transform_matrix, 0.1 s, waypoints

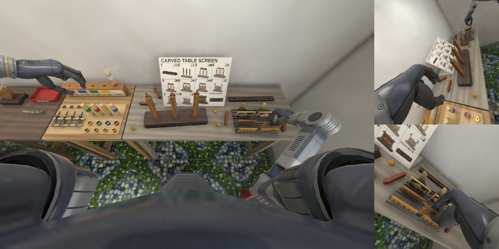R 414 -445 136, 0 -1 -100, 100 0 0, 3, tips 15 36 124, 24 54 126, 6 55 125, -10 40 58, -21 40 52. L 442 425 358, 12 -17 -98, -55 81 -21, 37, tips 15 -21 124, 23 -73 125, 6 -73 125, -10 -40 66, -21 -39 60. Base. Head 0 62. Camera 97 1 714, 47 0 -88, 0 -100 0
right matrix: 0.003 1.000 0.003 0.414 1.000 -0.003 -0.006 -0.445 -0.006 0.003 -1.000 0.136; gripper: 0.003; thumb: 0.015 0.036 0.124; index: 0.024 0.054 0.126; middle: 0.006 0.055 0.125; ring: -0.010 0.040 0.058; little: -0.021 0.040 0.052
left matrix: -0.827 -0.550 0.117 0.442 -0.562 0.809 -0.171 0.425 -0.001 -0.208 -0.978 0.358; gripper: 0.037; thumb: 0.015 -0.021 0.124; index: 0.023 -0.073 0.125; middle: 0.006 -0.073 0.125; ring: -0.010 -0.040 0.066; little: -0.021 -0.039 0.060
base: 0.000 0.000 0.000
head: 0.000 1.083

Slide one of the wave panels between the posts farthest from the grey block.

right matrix: 0.007 1.000 -0.002 0.409 1.000 -0.007 0.000 -0.385 0.000 -0.002 -1.000 0.173; gripper: 0.000; thumb: 0.017 0.050 0.119; index: 0.022 0.047 0.123; middle: 0.005 0.048 0.122; ring: -0.010 0.041 0.057; little: -0.021 0.040 0.053
left matrix: -0.827 -0.551 0.109 0.442 -0.561 0.809 -0.176 0.425 0.009 -0.207 -0.978 0.358; gripper: 0.036
head: -0.008 1.079
